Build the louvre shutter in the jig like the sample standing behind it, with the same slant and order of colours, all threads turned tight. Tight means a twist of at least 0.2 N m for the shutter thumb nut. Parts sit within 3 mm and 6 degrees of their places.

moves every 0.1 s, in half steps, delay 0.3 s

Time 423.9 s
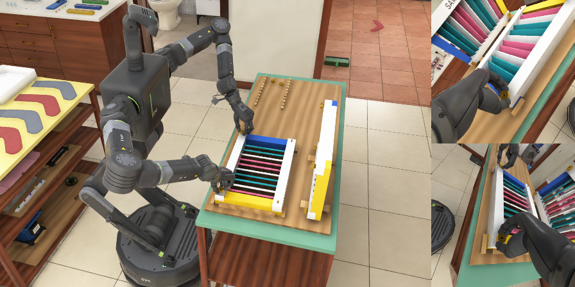C539 R501773522500600500565501576018t516532624i524565625m506565625r490541558l478541552e433691460 L527772614500600500428500570017t516469624i524437625m506436624r490460558l479460553e503688701

R501498498500550500500t501516495i499492498m500492497r500501499 L503496499500546500500t499487496m500505499e502480490
R503498497500546500500t501514496i499493498m500493498r500501499 L503498499500544500500t499486495i499506498m500505498r500499499e501494496
R503498497498542499500t501516495i499492498m500492497e504518500 L503498499501542498500t499485495e503506499
R503498497498542499500t500515495m500493497 L503498497501542498500r500499499
R503498497500542500500t500517494i498491497m499492497 L501498496500542500500t499484495i499507498m500505498e501544513
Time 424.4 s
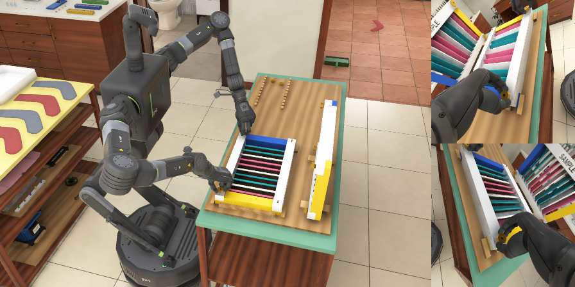C539 R501773522500600500590500543018t515532624i524564625m506565625r490542556l478542551e430692459 L527772614500600500464500593018t516469624i523437625m506436625r490458557l478459551e502680699

R503498497500546500500t500519493m499491496 L501498496499546502500t499482494m500506498e500560517
R503498497500564500500t500520493i498490497 L501496498499562502500t499481494i499507498
R501500496500582500500 L501498498500582500500r500499500e516570491
R502498494500596500500 L501496496500598500500
R502498494498608499500e606518547 L501498496499608502500t498483495
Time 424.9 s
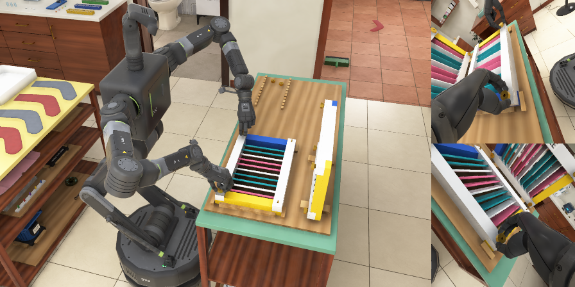C539 R501772523500600500600500506018t515531624i524564625m506564625r490543556l478542551e433695460 L527773614500600501500499600017t516470624i524437625m506436624r490457556l478459551e502687700

R502498494497618501500m500492497 L500496496499618502500
R502498494497620501500e606530566 L500496496502620501500e556506408
R500500496499622502500e592516567 L498496495502622501500t498485495
R498500495499622502500t502520493i499493497m500493497e583480568 L498496495502622501500t498485495i499507498m500506498
R498498495497598501500e563464554 L496496494502598501500t497486495
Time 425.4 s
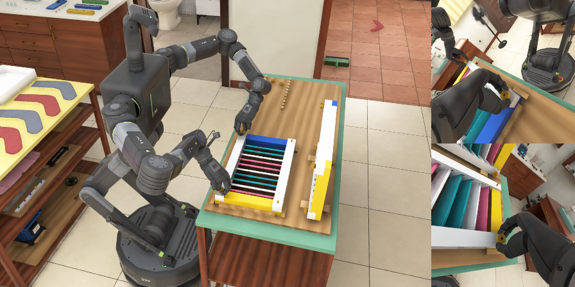C539 R502772523500600501569500427018t515530624i524563625m506564624r490543556l478542551e454702468 L528772615501600499577500564017t516469624i524437625m506436625r490457556l478459551e511698691

R498496495497552501500t502519494i499494498m500494498 L495496496502554501500m501505498
R496496494499518502500t503521493 Lt497487496
Rt504522492i499493498m500493497
Lt499485495m500507497
Rt503516495i499495498m500494498 Lt499488496i499505498m499505498
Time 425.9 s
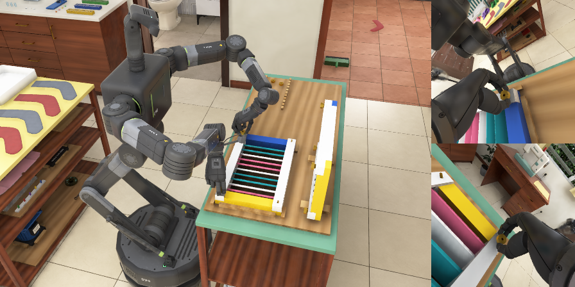C539 R502773523501600500501500400018t513530624i524562624m506564625r490543556l478542551e470700481 L528772614500600499600500494018t515469624i524437625m506435625r490457556l478459551e520698672

R498498495499494502500t501505499i499498500m500498500 L497496497502494501500t500496499i500502500m500502500
R498498495499482502500t500499500i500501500m500501500 L495496496502482501500t500501500i500499500m500499500
R498498495499444502500t500499500i500502500m500502500e483474483 L495496496502450501500t500501500i500499500m500499500
R497500497499406502500t499500500i500503500m500503500 L494498498500416500500t500502500i500498500m500498500e473500565
R494500498499384502500t499500499i500503500m500503500 L496498500500394500500t500502500i499498500m500497500
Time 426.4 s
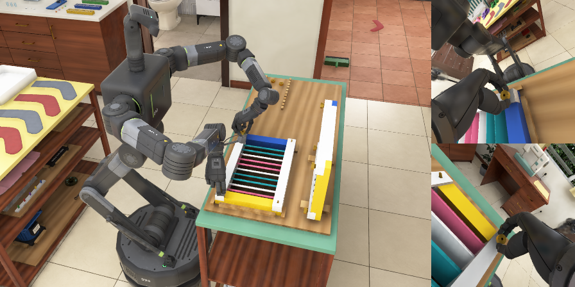C539 R502772522501600500503500400020t514529624i524563625m507564625r490543556l478542551e470700481 L528772614500600499600500496019t515470624i524436625m507435625r490457556l478459551e520698672

R492498499499378502500i500501500e419468442 L496496500500390500500t500502500i499497500
R492500499499374502500 L497498501500388500500i500498500m500499500
R494500500500378500500e381496431 L497496501500392500500e448488574
R496500499500382500500 L497498501499396502500
R497498497500390500500t500500501i500501500r500499502l500499501 L498498499498404499500t500501500r500500503l501502502
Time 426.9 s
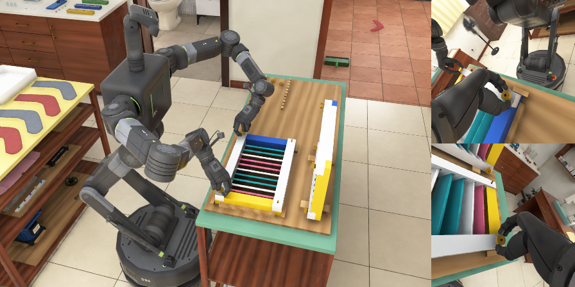C539 R502772522500600500575500434027t514525624i524566624m507567625r490543556l478542551e460693472 L528772614501600500575499566026t515474624i524432625m507432625r490457556l478459551e513698687

R496498499500402500500t501499500r500497503l500500503e433474479 L498498499498414499500r500502506l501502505e467476537
R497500501500418500500t501499500i500502500m500501500r500498506l500500503 L498498499498426499500r500502505
R497500501503428499500l500500503 L498498499499436502500r500500503e482486519
R498498499502432501500 L498498499499440502500r500502503l500500502e481512521
R501496498501442498500i500500501e519448518 L498498499500448500500i499499500r500502503
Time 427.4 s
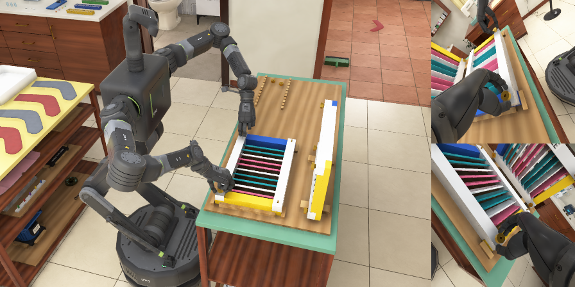C539 R501773522499600499598501520027t513526624i524567625m507568625r490540558l478541553e436690461 L528772614501600501502499600027t514474624i524432625m507432625r490458560l479461554e502694702

R503496499501454498500r500500501l500499501e514474509 L499498502498456499500r500501503l500500502e488526515
R500498500500460500500e506498502 L500498500500462500500r500500502l500500502
R500498500500460500500t501500501i500501500r500500502l500500501 L500500500500464500500
R500500500500460500500r500500502l501500502e492536488 L501498498501464498500r500500501l500500502
R498500499500458500500r500500502e489560485 L498498499500462500500
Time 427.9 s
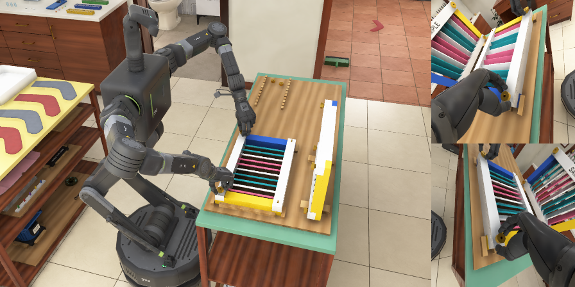C539 R502773522500600500576500564028t514525624i524568625m507569625r490540562l478541555e436680463 L527772614500600500458500591028t514474624i523431625m507432625r490460565l479461558e498695706

R496500500500442500500r500500502 L498498499500448500500
R498498499500424500500l500500501e508576495 L500498500500432500500
R499498502500408500500l500499501 L500500500500418500500
R500498500500396500500 L502498501500404500500
R501496503500384500500 L500498500500394500500
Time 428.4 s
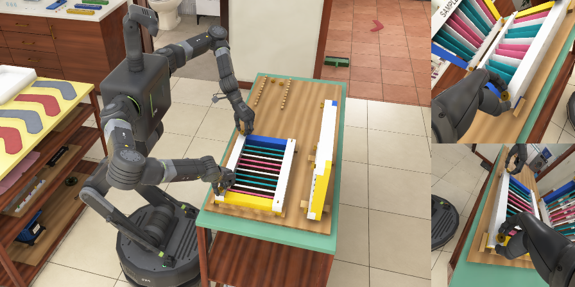C539 R501773522500600499544501590029t515525625i524569625m507569625r490540565l478540558e435688461 L527772614500600500428500569028t514474624i523431625m507432625r490460566l478461560e498699706

R499498502500380500500l501500501e592514545 L500500500500390500500e568530404
R497500501500378500500 L498500499500390500500
R498498499500378500500l501500501e591500558 L498498499502390501500e556522393
R498498499499392502500 L496500500502390501500e551492393
R500496500497432501500 L497498501502390501500e544458395
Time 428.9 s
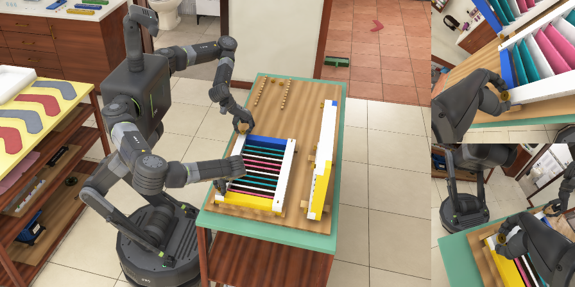C539 R502772522501600500454500589029t515525625i524569625m507569625r490540566l479540559e450699466 L528772614500600499400500491028t514474624i523431625m507432625r490460566l478461560e510707692

L497496501502400501500e533446414
L498494499502438501500e517460449
R496500499
hold
hold
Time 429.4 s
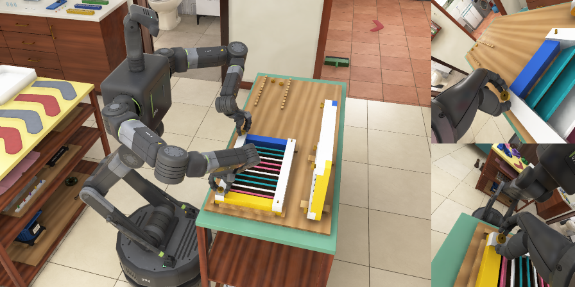C539 R502772522500600500411500546029t515525625i524569625m507569625r490540566l479540559e465699476 L528772614501600499443500418028t514474624i523431625m507432625r490460566l478461560e521704668

hold
hold
R497498501500506500500t500505500i500496500m500497500 L497498501500506500500t501496500i500504500m500504500e500492500
R497498501500512500500t500506500i500495500m500496500 L497498501500512500500t501495500i500505500m500505500e500482500
R497498501501514498500t500506500i500495500m500496501 L499498502500514500500i500505500m500505500
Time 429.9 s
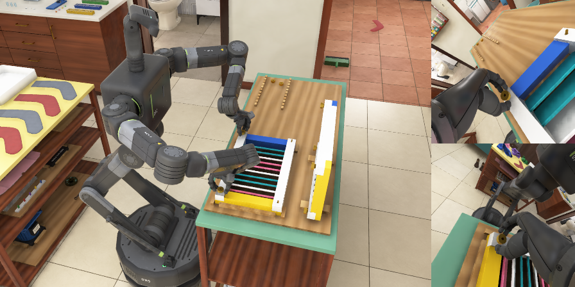C539 R502773522500600500411500547029t515525625i524569625m507569625r490540566l479540559e465699476 L528772614501600500448500415028t514474624i523431625m507432625r490460566l478461560e522702665

R497498501501522498500t500501500i500496500m500498500 L500498500500522500500i500501500m499501500e499474502
R500498500500554500500t501511497i499496499m499495498r500500499l500500499 L499500502500554500500t501488496i499505498m499505497r500500498l501500498
R500498500500592500500t502521493i498492497m499491496r500500497l500500497e436500454 L497498501500592500500t502478492i499510496m499509495r500500497
R500498500500616500500t502516495i499495498m499493497 L497498501500614500500t502477492m500510496l501500497
R499496502501620498500t502511496m500494497r500500497e407492447 L499496502500620500500t501477492i499510497r500500497
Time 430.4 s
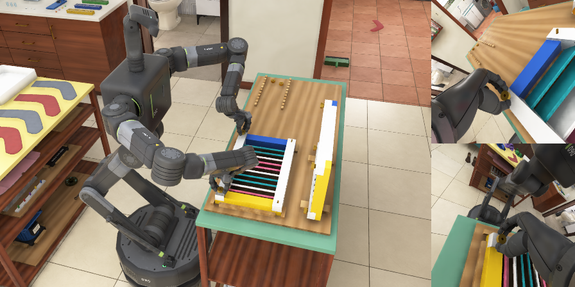C539 R502772522500600500419500558021t514529625i524563626m507566626r490540566l479540559e463699475 L528772614500600500436500423021t515471625i523435626m506435625r490460566l478461560e522698666

R500496500501622498500t501510497r500500497l501500498 L499496502500622500500t501476491i498511497m500510496r500500497l501500497
R500496500501616498500l501501498e413482465 L500496500498618499500i498510497r500500497
R502498501501602498500t501514496i498492498m500492497r500500497l500501498 L500498500498602499500t501478492r500500497l500500498
R503498499501584498500t501517494i498491497m499490496r500500497l500500498e457468488 L500496500498584499500t501479492i499509497m500509496r500500497l500500498
R503498499500574500500t501519493i498490497m499489496l500500498 L500496500498572499500t500481493l500500498
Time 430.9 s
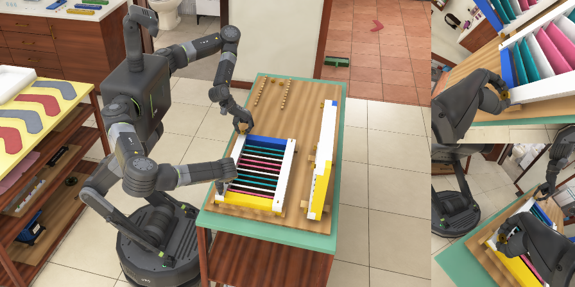C539 R501773522500600499502501600019t516532624i524564625m506566625r490540562l479540556e444698463 L527772614500600501400499509017t516469624i523437625m506436624r490460561l479461556e514692685

R503496497500566500500r500501497l500501498 L501498498500566500500t499485495i499507498m500507498r500499498l500499498e474478524
R503496499501558498500l500501498e476496495 L501498498500560500500
R503496497499552497500e477520493 L501498498500554500500t500486495i499506498l500499499
R503498497498552499500 L501498498500552500500t500484495i499507498m500508497r499499499l500499499
R503498497498552499500t500518494m500490496r500502499l500501499 L500498500500550500500t500483495
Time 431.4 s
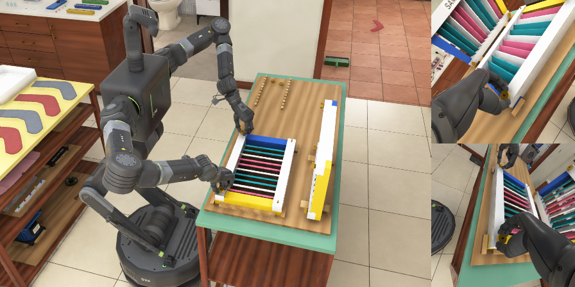C539 R501773522499600500565500576018t516532624i524563625m506565625r490540558l479541552e433691460 L527773614500600501429500570017t515469624i524437625m506436625r491460558l479460553e503688700

R503496497500548500500 L500496500500546500500t500482494r499499499l500499499
R504496495500544500500 L501498498500544500500t501480493i499509497m500510496r500499499e503500497
R504498495498544499500 L501498498500542500500r500498499e501514503
R504498495498544499500t499517494i498492497m500491496r499501500 L501498498498542499500t500481494
R502498494498542499500m500492497 L501498498498542499500m500509497
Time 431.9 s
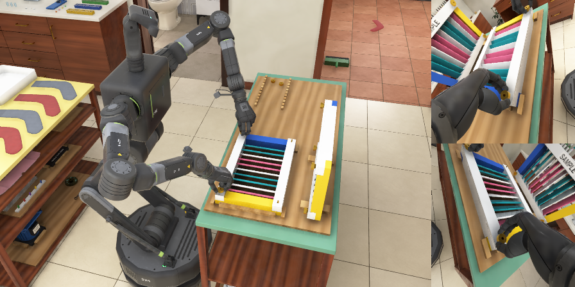C539 R501773523500600501590500543018t516532624i524563625m506565625r490542556l478542551e428696458 L527772614500600501463499593017t515469624i524437625m506436625r490458556l478458551e502679698

R502496494498546499500t499516495 L501496498500548500500e500556517
R504498495497564501500 L501498498502564501500
R504498495497582501500t499517494m500491496 L499498497500580500500t500481494i498507498m499508497e515574493
R502498494498596499500 L499498497500596500500t500483494
R503498493498610499500 L501498498500610500500m500507497
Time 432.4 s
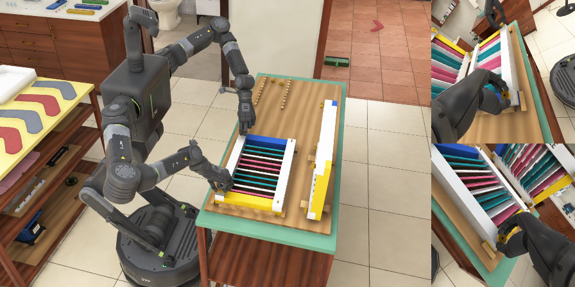C539 R501773523500600501600500507018t515531624i524563625m506565625r490543556l478542551e431701459 L528772614500600500501500600017t515470624i524437625m507437625r490457556l478458551e502687700

R501498492497618501500e612534560 L500498496500620500500t499484495
R500498494499622502500t501519494i499492498e609524567 L499498497500622500500
R498498495497622501500t501521493m499491497e602494569 L499498497502622501500e554502403
R498498495497622503500e593462570 L497496497503622499500
R496496494497596503500e567454555 L497496497503598499500
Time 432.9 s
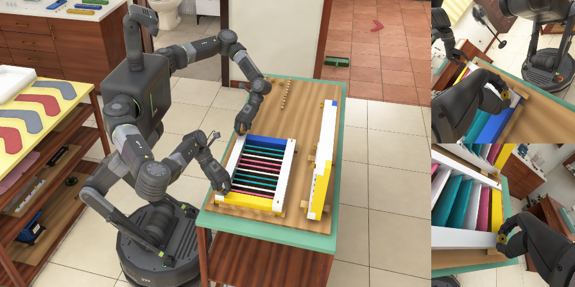C539 R502773523501600501569500428018t514530624i523562624m507565624r490543556l478542551e451708467 L528773614501600499577500564017t516470624i524437625m507437625r490457556l478458551e511699691

R496496494497554503500t502520494i499494498 L497496497503554499500
R493496495 L496496499503518499500
R493496495499504502500t503518494i499495498m499492496
Ri499496499m499493497
Rt502516495
